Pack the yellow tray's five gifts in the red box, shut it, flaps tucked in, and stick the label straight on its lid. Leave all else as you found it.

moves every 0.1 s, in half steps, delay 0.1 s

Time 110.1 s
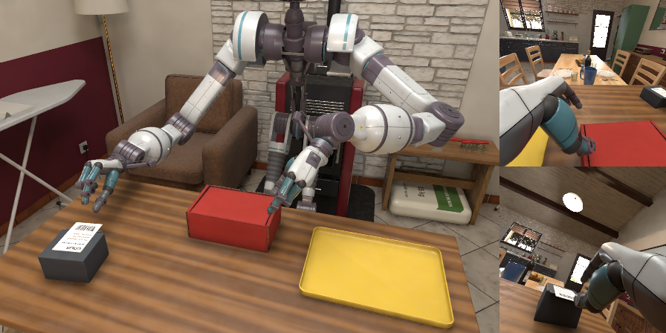C528 R392648466489554416473417451014t522533653i523582655m509555593e425662635 L518634454440580498512511599050t521490653i521394655m509445593e655616534

R501528497500502500500
hold
hold
hold
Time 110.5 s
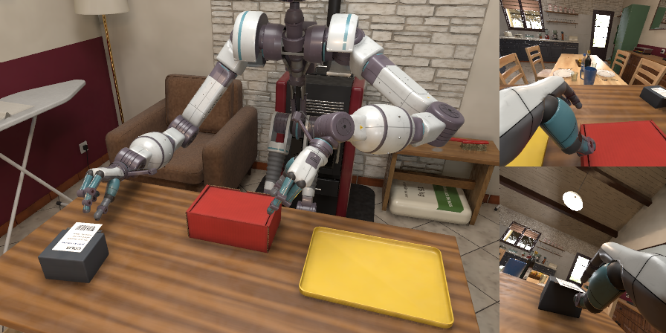C528 R392652466488554417473417451014t522533653i523582655m509555593e427664634 L518634454440580498512511599050t521490653i521394655m509445593e655616534

hold
hold
R503504491
R504506480502500499500
R505508469
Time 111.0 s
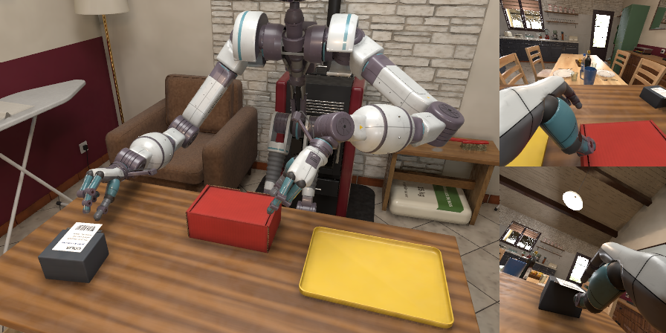C528 R392652464488554417473418450014t522533653i523582655m509555593e428664632 L518634454440580498512511599050t521490653i521394655m509445593e655616534

R501506464
R502508466
R497502470
R497502478
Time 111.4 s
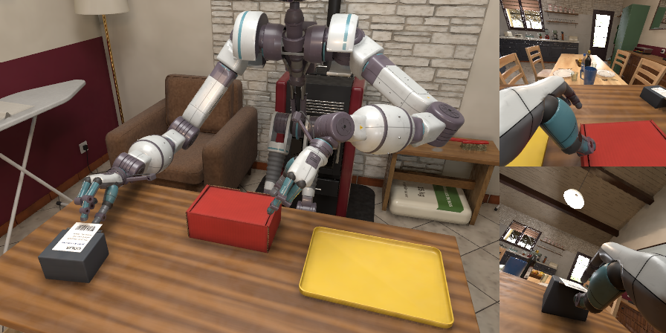C528 R392653457488554417472418450014t522533653i523582655m509555593e429662626 L518634454440580498512511599050t521490653i521394655m509445593e655616534

R496500482
R499502490
hold
hold
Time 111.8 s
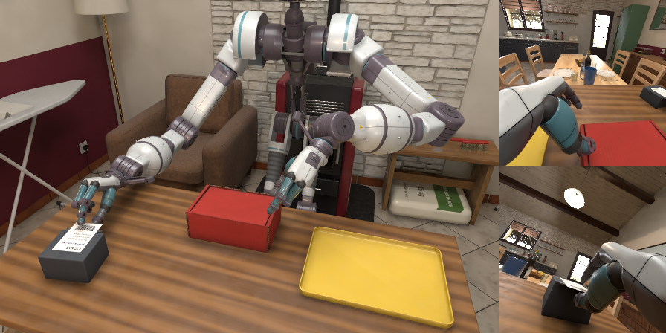C528 R392653455488554417472418450014t522533653i523582655m509555593e429661623 L518634454440580498512511599050t521490653i521394655m509445593e655616534

hold
hold
hold
R498500501
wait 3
Rt500503500i501497500
Rt500506500i501494500
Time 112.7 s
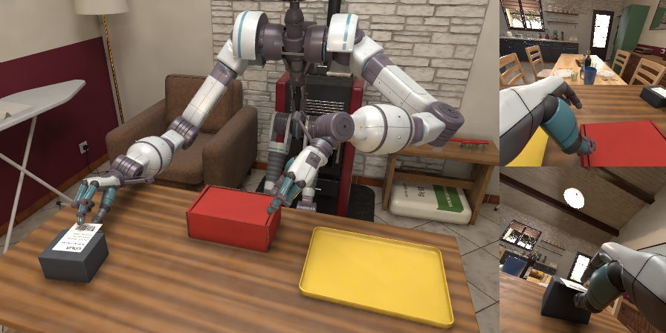C528 R392653455488554417472418450014t522533653i523582655m509555593e429661623 L518634454440580498512511599050t521490653i521394655m509445593e655616534

Ri501494500
Rt500505500i501494500
Rt500505500i501494500
Rt499505500i500494500
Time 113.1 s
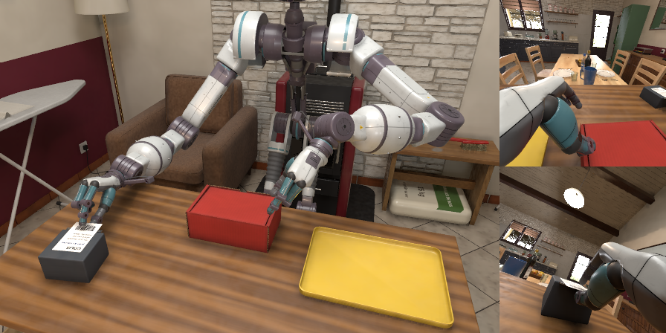C528 R392653455488554417472418450004t522540653i524574655m509555593e429661623 L518634454440580498512511599050t521490653i521394655m509445593e655616534

Rt499505500i500494500
Rt500505500i501494500
Rt500505500i501495500
Rt500506500
